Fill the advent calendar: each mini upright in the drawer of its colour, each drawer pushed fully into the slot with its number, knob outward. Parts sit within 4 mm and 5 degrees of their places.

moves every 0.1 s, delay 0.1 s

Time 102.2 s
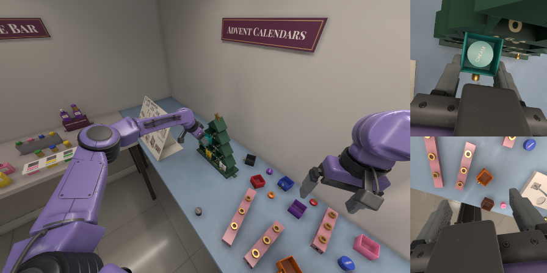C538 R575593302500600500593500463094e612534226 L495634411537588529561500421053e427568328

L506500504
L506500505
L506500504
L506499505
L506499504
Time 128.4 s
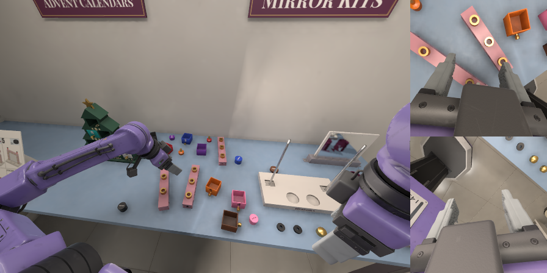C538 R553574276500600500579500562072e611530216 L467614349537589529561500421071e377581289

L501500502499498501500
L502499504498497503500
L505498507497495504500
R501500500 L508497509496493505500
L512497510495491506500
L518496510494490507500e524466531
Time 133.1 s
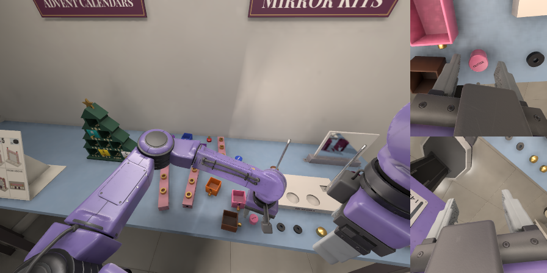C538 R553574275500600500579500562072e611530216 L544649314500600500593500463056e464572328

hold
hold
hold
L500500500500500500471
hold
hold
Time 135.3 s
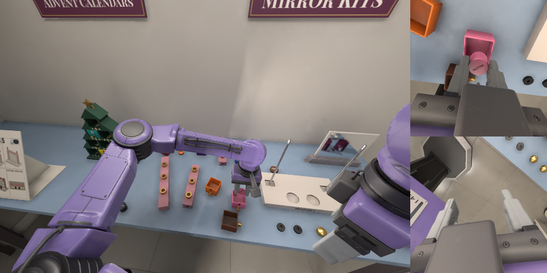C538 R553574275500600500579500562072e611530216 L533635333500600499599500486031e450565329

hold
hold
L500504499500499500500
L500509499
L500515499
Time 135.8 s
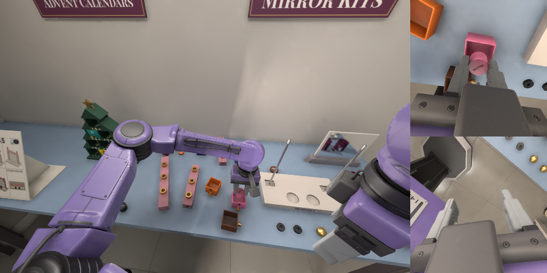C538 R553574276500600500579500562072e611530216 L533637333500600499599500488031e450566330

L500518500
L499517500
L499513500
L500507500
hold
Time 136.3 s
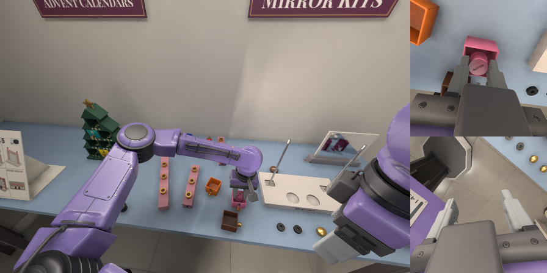C538 R553574276500600500579500562072e611530216 L532643333500600499599500488031e451568330

hold
hold
L500500500501500500540
L499500500501500500540
L499500500500500500527
Le498505501
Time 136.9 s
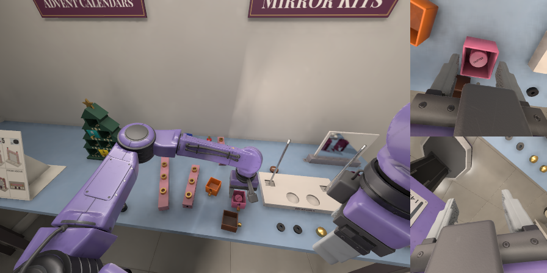C538 R553574276500600500579500562072e611530216 L533643333500600500599500488071e451568330

L500500500
hold
hold
hold
hold
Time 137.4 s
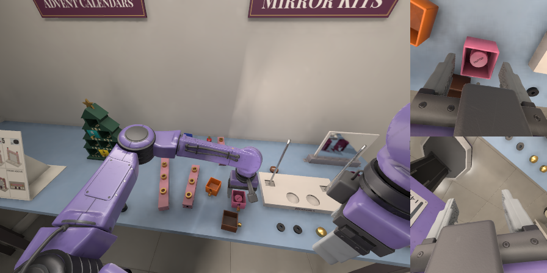C538 R553574276500600500579500562072e611530216 L532643333500600500599500488072e451569330

hold
L500500499502500500500
L500501499504500499500
L500502497508500499500
L499503496512500498500
L499503494516500498500
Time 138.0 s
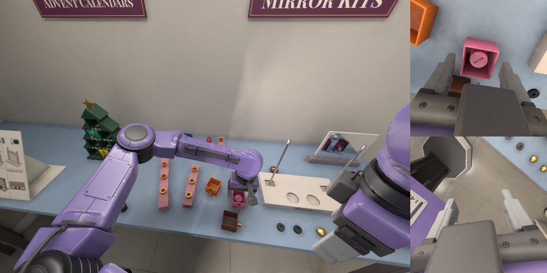C538 R553574276500600500579500562072e611530216 L532644332501600507599500488072e451568330

L499504494519500498500
L499504493521500497500e507489497
L499504493521500497500e509491497
L499503493519501497500
L500503495516501498500
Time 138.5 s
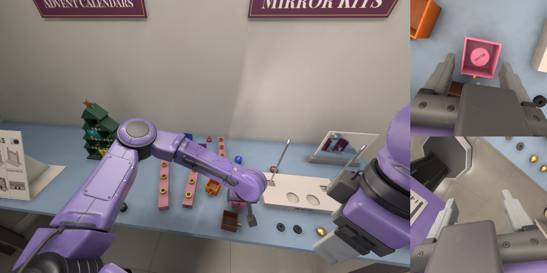C538 R553574276500600500579500562072e611530216 L532645330504594535599500488072e453563329

L500504497513500499500
L500506498509500499500
L500507499
L500508499
L499507500501500500500
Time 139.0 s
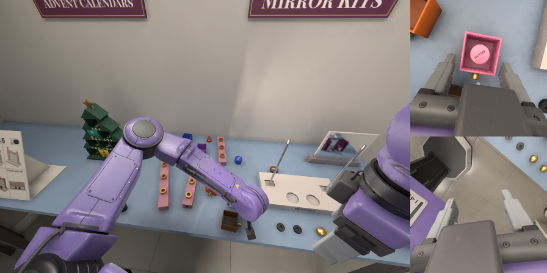C538 R553574276500600500579500562072e611530216 L532648329506588546599500487072e457562328

hold
hold
hold
hold
L500500500500500500478
hold
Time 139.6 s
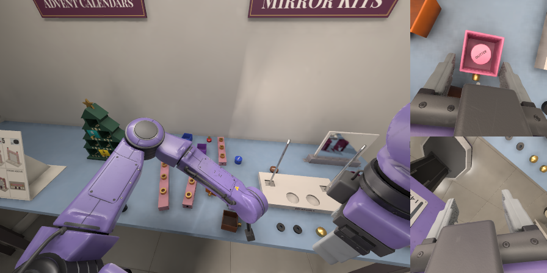C538 R553574276500600500579500562072e611530216 L532649329506588547599500487072e458563328

hold
hold
L500497500
L500491500
L500483500
L498476501e491489499
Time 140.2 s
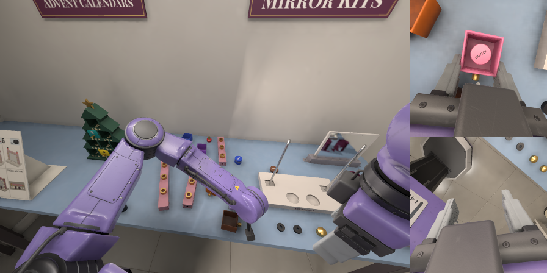C538 R553574275500600500579500562072e611530216 L532648329506588547599500487053e457561327

L492471506
L483468513
L472469521
L460474528e446491500
L450480531e438498498
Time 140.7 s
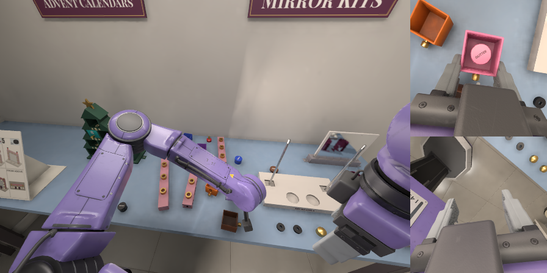C538 R553574276500600500579500562072e611530216 L526636334506588547599500487053e444555327

L444486532e432505495
L442490532e431507490
L440494530e432513486
L439496528
L437498525
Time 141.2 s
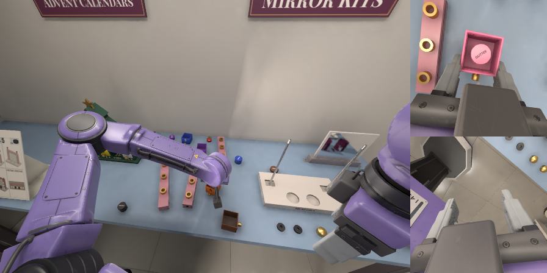C538 R553574276500600500579500562072e611530216 L503630347506588547599500487053e416559323

L436499522
L435500519
L434500517e442529458
L434501515e445533453
L433500513
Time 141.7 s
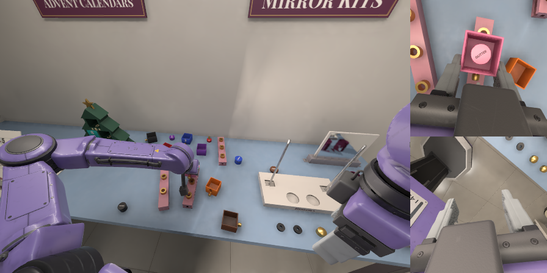C538 R553574276500600500579500562072e611530216 L476630355506588547599500487053e390569307

L433500512
L433500511
L433500510
L433500509
L433500509e484530448
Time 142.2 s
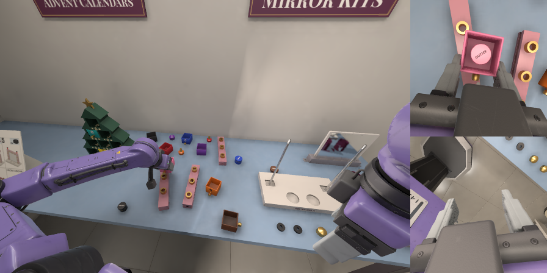C538 R553574276500600500579500562072e611530216 L448630360506588547599500487053e375584284

L432500509e490526453
L432500509e494521459
L432499509
L433498509
L433498510
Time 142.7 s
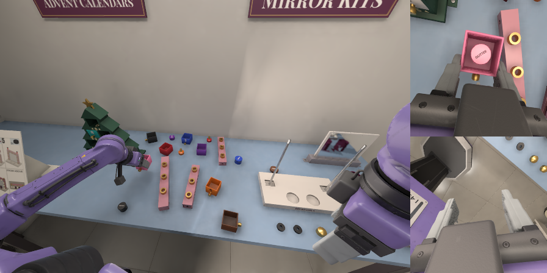C538 R553574276500600500579500562072e612530216 L420630364506588547599500487053e372593267

L433498510
L433497511
L434496513e502508496
L434496514
L435495515
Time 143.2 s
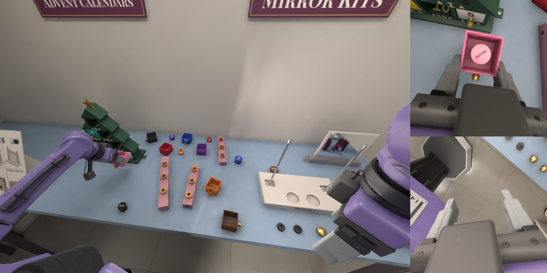C538 R553574276500600500579500562072e612530216 L392629369506588547599500487053e373597263

L435495516
L435494517
L437494517
L440493518
L450494517
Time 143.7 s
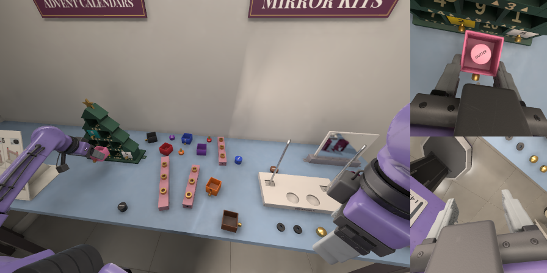C538 R553574276500600500579500562072e612530216 L365627375507588546599499487053e373594269

L463495514
L477496511
L489498509500499501500
hold
L500499504
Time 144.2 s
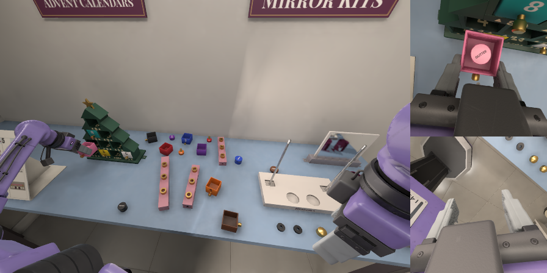C538 R553574276500600500579500562072e612530216 L353625380506588546599500487053e373590276

hold
hold
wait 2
L501499502
L501499504
L501499506
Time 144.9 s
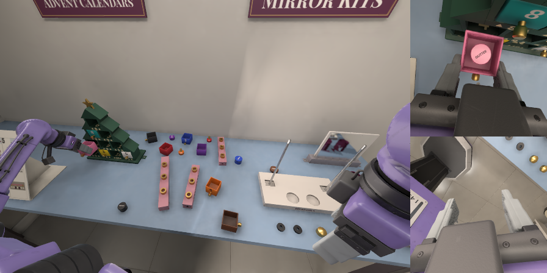C538 R553574276500600500579500562072e612530216 L353625382506588547599500488053e373589276

L501499507
L501499508
L501500508
L501500508
L501500507
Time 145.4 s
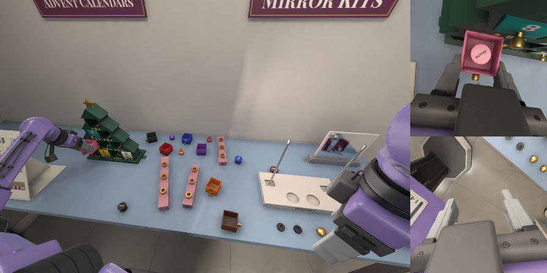C538 R553574276500600500579500562072e612530216 L353625385506588547599500488053e374587279

L502500507
L502499507
L501499508
L501499507
L501500507
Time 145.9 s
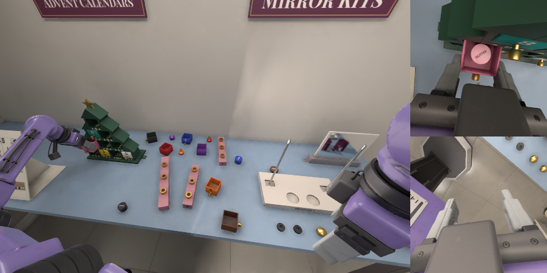C538 R553574276500600500579500562072e612530216 L354625388506588547599500488053e375585282

L501500507
L501500508
L501499508
L501499506
hold
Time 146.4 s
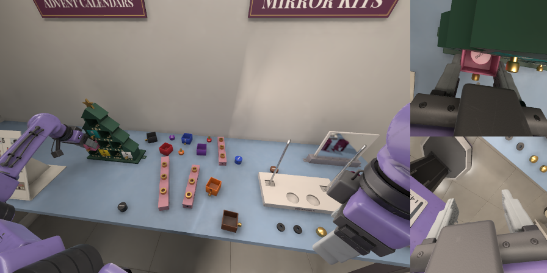C538 R553574276500600500579500562072e612530216 L354625391506588547599500488053e376583285

hold
hold
L500499500501500500511
hold
hold
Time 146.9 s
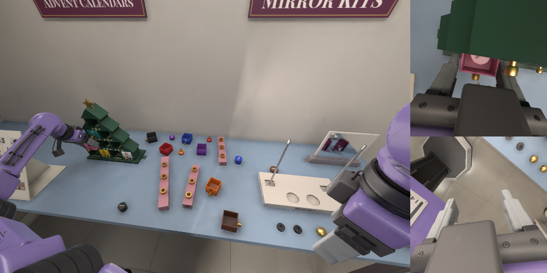C538 R553574276500600500579500562072e612530216 L354625391506588547599500488064e375583286

L500501495
L499504488
L497507481
L497508478e495519480
L497506481
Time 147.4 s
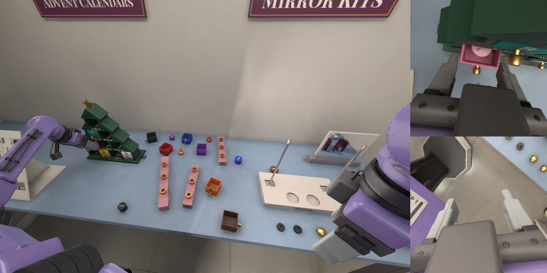C538 R553574276500600500579500562072e611530216 L353627387505588547599500488064e374587280

hold
L500501495499500500500
hold
hold
L500500500
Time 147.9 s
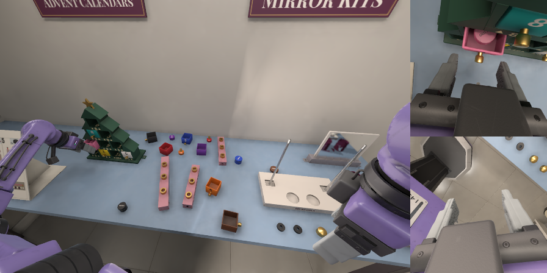C538 R553574276500600500579500562072e611530216 L353627384505588547599500488064e374589278

L500500500500500500466
hold
hold
hold
L500500501
L500500504
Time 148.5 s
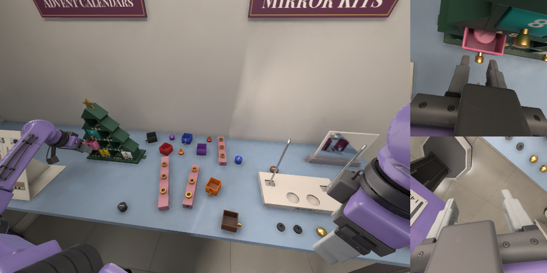C538 R553574276500600500579500562072e611530216 L353627384505588547599500488030e374589278

L501500507
L501500510
L502500511
L501500511
L502500511
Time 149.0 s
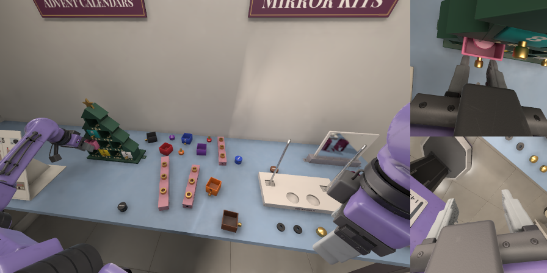C538 R553574276500600500579500562072e611530216 L353628388506588547599500488030e374586282

L501499511
L502499511
L501500509
L501500507
hold
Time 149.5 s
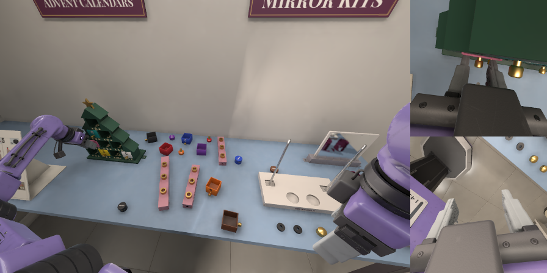C538 R553574276500600500579500562072e611530216 L354628392506588547599500488030e376583286

L500500501
L500499496
L500499490
L499499485
L498500483
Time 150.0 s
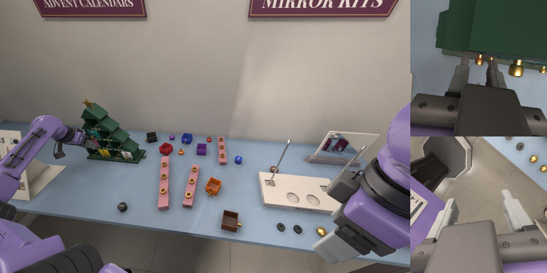C538 R553574275500600500579500562072e611530216 L354628389505588547599500488030e375585283

L498500487
hold
hold
hold
hold
